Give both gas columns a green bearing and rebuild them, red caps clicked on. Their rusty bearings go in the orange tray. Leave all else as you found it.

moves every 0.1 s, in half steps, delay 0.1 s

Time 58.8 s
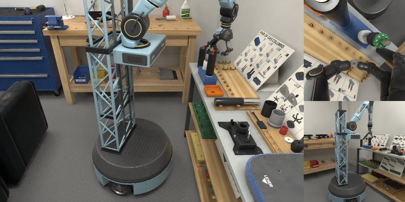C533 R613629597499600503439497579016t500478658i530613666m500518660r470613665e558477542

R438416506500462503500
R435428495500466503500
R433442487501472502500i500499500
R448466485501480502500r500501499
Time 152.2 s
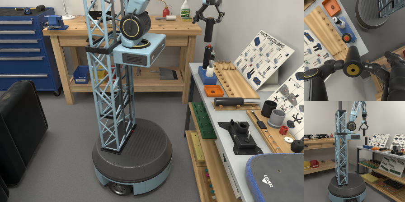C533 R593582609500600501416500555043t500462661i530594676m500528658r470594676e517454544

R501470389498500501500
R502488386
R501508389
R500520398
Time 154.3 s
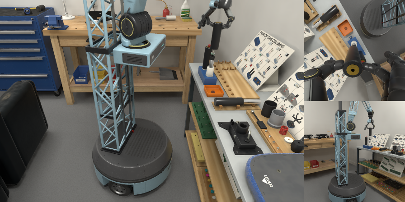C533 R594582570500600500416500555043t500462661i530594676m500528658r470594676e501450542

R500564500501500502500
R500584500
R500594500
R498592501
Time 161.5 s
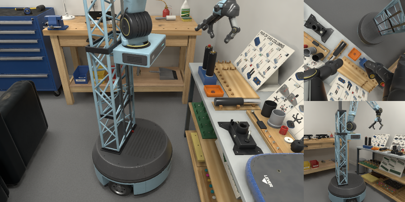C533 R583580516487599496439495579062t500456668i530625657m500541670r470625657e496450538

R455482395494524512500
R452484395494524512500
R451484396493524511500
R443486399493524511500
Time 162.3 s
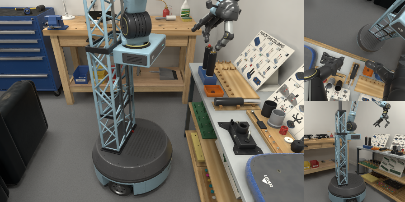C533 R561573470471596497472494596062t500456668i530625657m500541670r470625657e496451527

R426494410494522512500e494506464
R425496412494520512500
R420498415495520509500
R418500422495518509500
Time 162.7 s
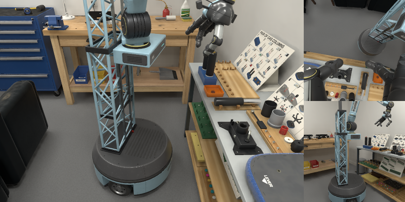C533 R546571451464593499487496599062t500456668i530625657m500541670r470625657e495453520

R415500425495516509500
R414502427495514509500
R419504437495514507500
R437504453497510505500
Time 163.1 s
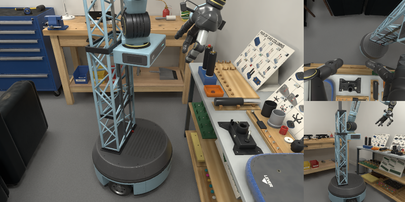C533 R528572435459591501500498600062t500456668i530625657m500541670r470625657e493454514

R460502468498506504500
R480500485
hold
hold
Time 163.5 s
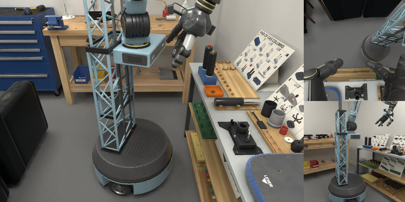C533 R521572429458591502504499600062t500456668i530625657m500541670r470625657e492455512

hold
hold
hold
B497500500
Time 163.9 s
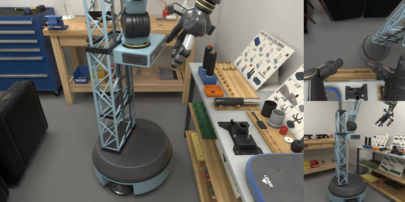C533 R521572429458591502504500600062t500456668i530625657m500541670r470625657e493455512

B489500500
B478500500
B466500500
B455500500
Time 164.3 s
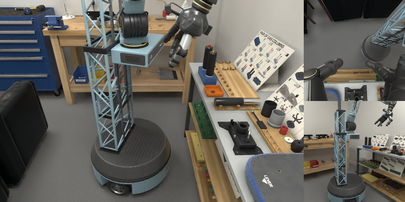C533 R517572431457590502504499600062t500456668i530625657m500541670r470625657e488455513

B446500500
B440500500
B436500500
B434500501
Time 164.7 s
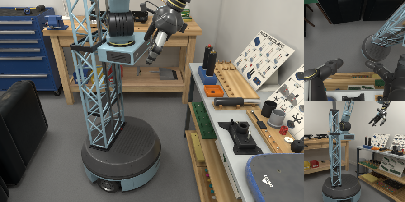C533 R496572437457590502503500600062t500456668i530625657m500541670r470625657e467455520

B434500501
B436500501
B441500501
B449500501
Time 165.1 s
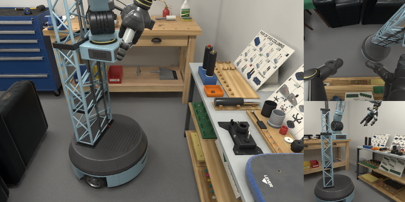C533 R467572446458591502503500600062t500456668i530625657m500541670r470625657e435455530

B458500501
B468500501
B480500501
hold
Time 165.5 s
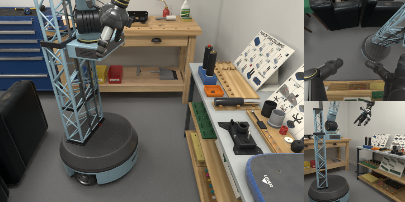C533 R451572451458591502503500600062t500456668i530625657m500541670r470625657e422455534

hold
hold
hold
hold
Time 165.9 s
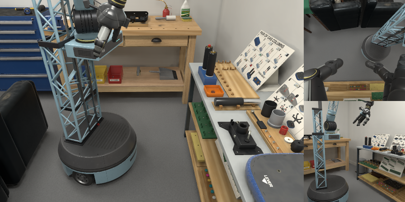C533 R450572451458591502503500600062t500456668i530625657m500541670r470625657e421455534

hold
hold
hold
hold
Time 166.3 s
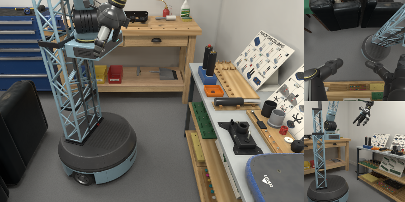C533 R451572451458591502503500600062t500456668i530625657m500541670r470625657e422455534

R500508500e500508500
R500520500e500520500
R500534500e500534500
R500544500e500542500
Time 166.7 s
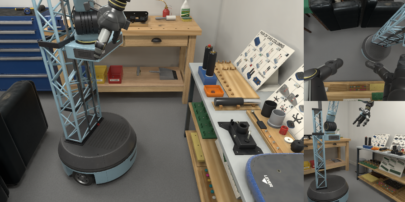C533 R451576451458591502503500600062t500456668i530625657m500541670r470625657e422458534

R500552500e502546496
R500552500e502544496
R500546500e500542500
R500540500e498542501
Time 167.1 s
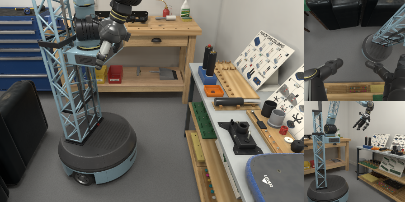C533 R451587451457590502503499600062t500456668i530625657m500541670r470625657e422468533

R500540500e498542501
R500540500e500542500
R500540500e500542500
R500540500e501542502
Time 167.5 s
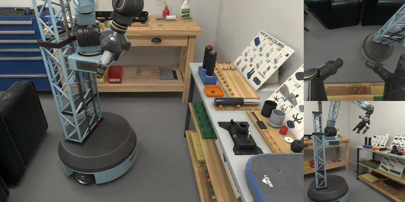C533 R451595451458591502503499600062t500456668i530625657m500541670r470625657e422475533

R500542500e500542500
R500542500e500542500
R500542500e500542500
R500538500e500542503
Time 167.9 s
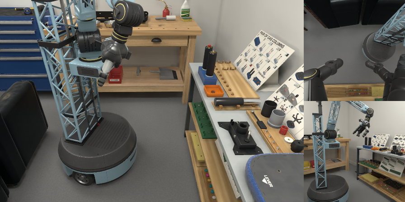C533 R451605451458591502503500600062t500456668i530625657m500541670r470625657e422486533

R500532500e498540504
R500520500e497530505
hold
hold
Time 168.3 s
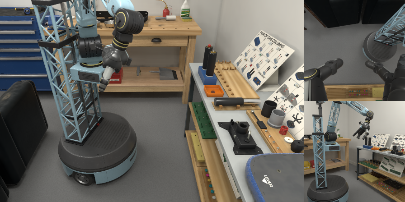C533 R451609451458591501503500600062t500456668i530625657m500541670r470625657e422492534

hold
hold
hold
hold
R500490500e500490500
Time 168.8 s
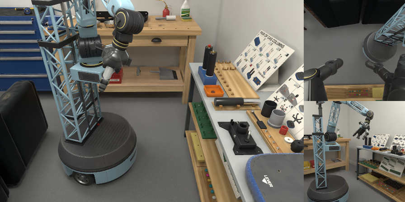C533 R451609451458591502503500600062t500456668i530625657m500541670r470625657e422492534

R500474500e500474500
R500458500e501460502
R500450500e499456506
R500450500e498458504
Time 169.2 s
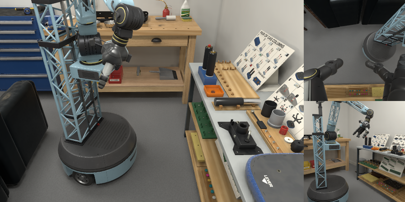C533 R451603451458591502503500600062t500456668i530625657m500541670r470625657e422485534

R498456501e498460501
R500462500e500460500
R500462500e502460499
R500460500e502458499
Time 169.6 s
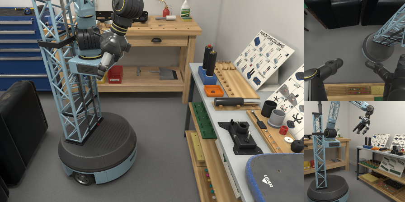C533 R451594451458591502503500600062t500456668i530625657m500541670r470625657e421478535

R500458500e500456500
R500464500e500458497
R500476500e501464494
R500490500
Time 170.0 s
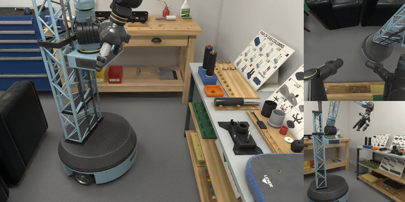C533 R451586451458591501503500600062t500456668i530625657m500541670r470625657e422469534

hold
hold
hold
hold
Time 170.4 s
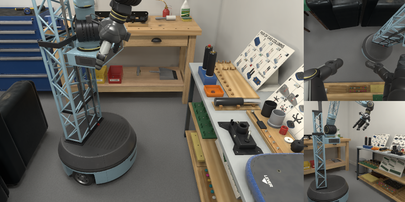C533 R451584451458591502503500600062t500456668i530625657m500541670r470625657e422467534

hold
R512512508t500503496m500497496
R525526516t500506491m500494491
R545548528500502503500t500509490m500491490
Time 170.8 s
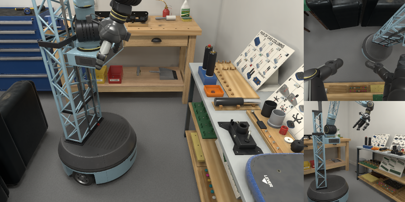C533 R451585452458591502503500600061t500457668i530625657m500541670r470625657e422467534

R559564540t500510493m500491494
R567576549501502504500m500491498
R564580552501502504500m500497500
R561584551502504503500t500503500m500496499
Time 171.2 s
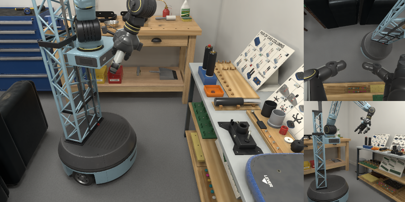C533 R463598460455589502504500600039t500468658i530625657m500530660r470625657e428470528

R561584554502504503500t500503501m500498500
R558584556501502504500t500495504i500499501m500494498r500498501
R554584559501502504500t500502501i500499500m500499500r500499500
R548586561502504503500r500501500
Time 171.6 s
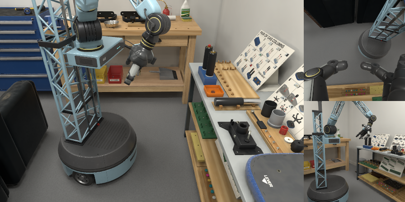C533 R475616472452588504507499600033t500470658i530625657m500526660r470624657e440477519

R546588561502504503500i500501499
R541588562501504504500i500503497
R538588564501504504500i500503497e562548466
R534590565501504504500i500505496
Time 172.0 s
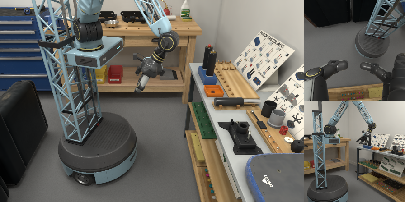C533 R485637487448585506510499599031t500472658i530621660m500525660r470625657e458488510

R528592564501504504500
R523590568501504504500i500505496
R519590569501506504500i500504497
R515590570501506504500i500502498
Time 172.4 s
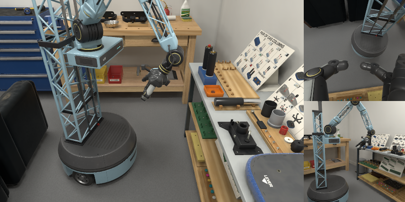C533 R491656501444583508513499599030t500472658i530624658m500526660r470625657e474501506

R513590571502504503500
R509590572502504503500
R503590572502504506500i500502498
R499590572502504506500
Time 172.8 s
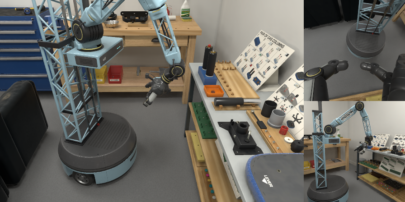C533 R492676517441580511517499598030t500472658i530623659m500526660r470625657e489517505

R496590572501504504500
R492588573501504504500
R489588573502504503500
R484586574502504503500
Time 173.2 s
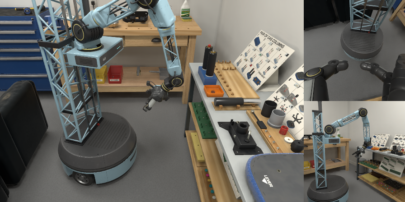C533 R491695532437576513520499598030t500472658i530623659m500526660r470625657e503534508

R479586573500504503500
R474586574500504503500
R470584572502504503500
R463582570502504503500
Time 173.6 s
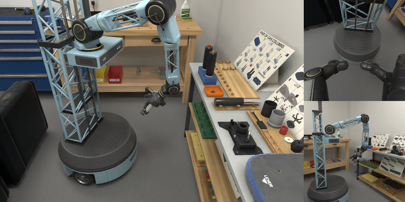C533 R486711546435574515523500597030t500472658i530623659m500526660r470625657e512548512

R458580569501504504500
R449578568500504503500
R444578565501504502500
R436574561501504502500
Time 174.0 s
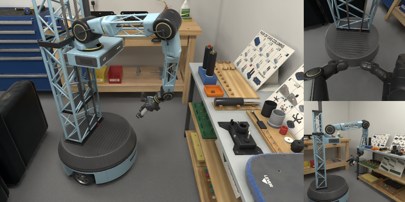C533 R475731563432571518526501597030t500472658i530623659m500526660r470625657e521572520

R431570557502504503500
R425564554
R419560549500502500500
R412556547
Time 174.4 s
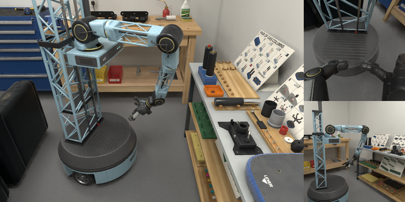C533 R460746574431569520528500596030t500472658i530623659m500526660r470625657e525591527

R407552543
R403546539502500499500
R399542534
R397538531
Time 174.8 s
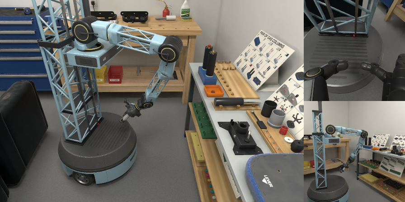C533 R439757583431569520528500596030t500472658i530623659m500526660r470625657e526607536

R393534526
R393530523
R398524520
R422516514
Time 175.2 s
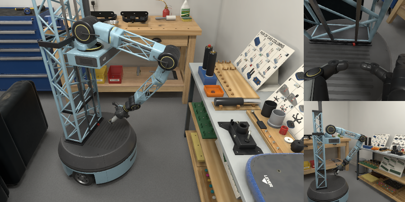C533 R416764588431569521529500596030t500472658i530623659m500526660r470625657e525623547

R449510507
R476504501
hold
hold
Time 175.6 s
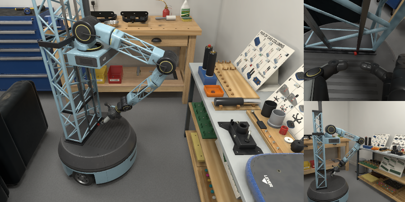C533 R407766589431569521529500596030t500472658i530623659m500526660r470625657e524628551

hold
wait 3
R500498500e504500505
Re508502507
Re509504505
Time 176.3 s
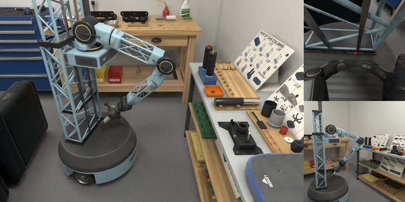C533 R407765589431569521529500596030t500472658i530623659m500526660r470625657e525628552

Re509506505
Re510506503
Re510506503
R498500501e508508504
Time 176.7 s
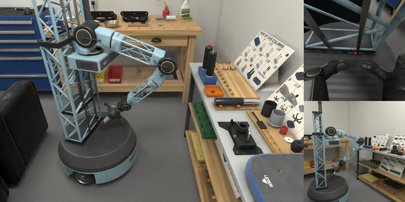C533 R407765589431570520528500596030t500472658i530623659m500526660r470625657e526629552

Re507508505
R500502500
hold
hold
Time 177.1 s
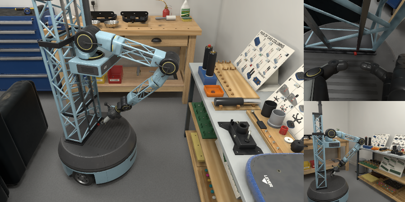C533 R407765589431570520528500596030t500472658i530623659m500526660r470625657e528630553

hold
hold
hold
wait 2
R492506503500500497500
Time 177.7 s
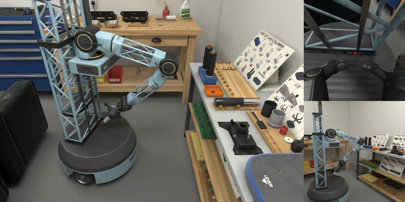C533 R407766589431569521528500596030t500472658i530623659m500526660r470625657e528631552

R487514506501502494500
R481520508501504494500
R481522508501504492500e495532522
R481522508501502492500
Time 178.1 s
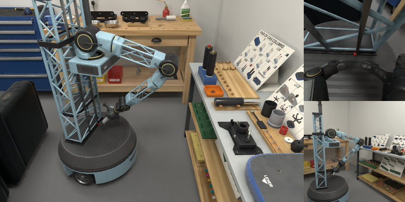C533 R404769590434572522530499595030t500472658i530623659m500526660r470625657e526636555

R479522509503502490500
R481524508501504489500
R479522509501504492500
R479522509
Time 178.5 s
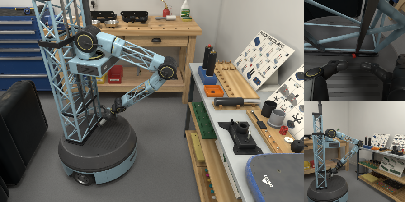C533 R400773592439575524532496595030t500472658i530623659m500526660r470625657e525642559

R479522509500500497500
R483522508
R485518507
R491512505
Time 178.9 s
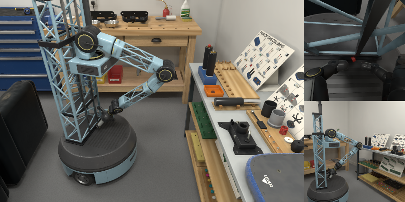C533 R396779594440576525532495594030t500472658i530623659m500526660r470625657e522650563

hold
hold
hold
hold
hold
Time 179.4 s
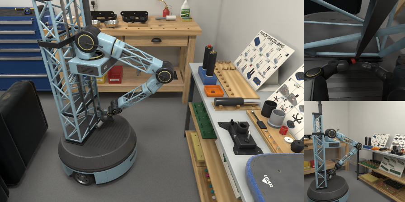C533 R395780594441577525532495594030t500472658i530623659m500526660r470625657e522650564

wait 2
R502496499
R503494498
R503496498
hold
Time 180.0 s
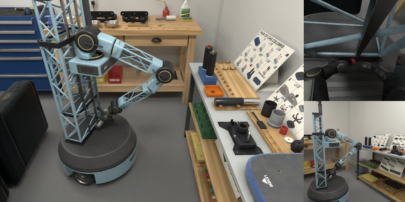C533 R395779594441577525532495594030t500472658i530623659m500526660r470625657e522650564

hold
hold
Rt500502502m500498501
hold
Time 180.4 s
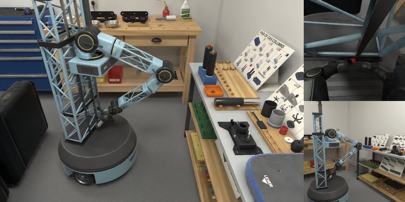C533 R395779594441577525532495594030t500472658i530623659m500525660r470625657e522649563

hold
Rt500502502m500498501
hold
Rt500502502
Rt500502502m500498501
